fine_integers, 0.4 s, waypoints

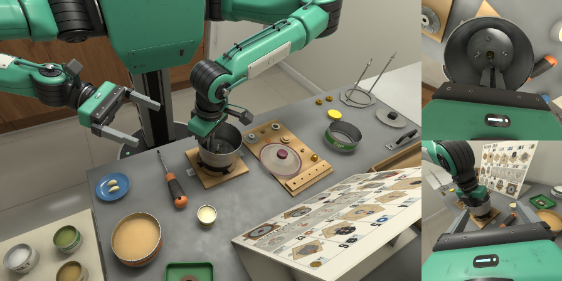R 507 -168 183, 63 73 -26, 76 -65 0, 110. L 537 -20 63, 0 0 -100, 47 -88 0, 8. Base. Camera 906 -230 550, -58 35 -74, 46 89 6
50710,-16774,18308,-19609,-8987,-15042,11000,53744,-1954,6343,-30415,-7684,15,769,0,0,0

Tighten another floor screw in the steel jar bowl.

50661,-16724,18243,-19623,-8930,-15002,11000,53784,-1962,6367,-30476,-7495,-45,1769,1,2,1
